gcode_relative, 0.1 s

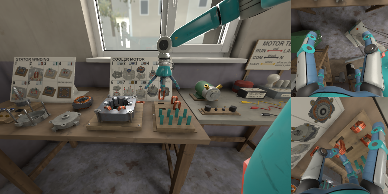R 462 -461 92, 0 -1 -100, -74 67 -1, 6, tips 0 -11 122, 89 0 114, 0 9 122, -89 0 114. L 464 168 419, 0 0 -100, 0 -100 0, 126, tips 0 73 123, 73 0 123, 0 -73 123, -73 0 123. Head -41 26. Camera 146 -61 290, 67 -59 -44, -66 -75 0

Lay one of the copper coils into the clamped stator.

T1 G91 G1 X7.4 Y16.3 Z18.7 A0.0 B0.0 C2.8 S0.0
T1 M100 (index) -2.7 0.0 1.2
T1 M100 (ring) 2.7 0.0 1.2
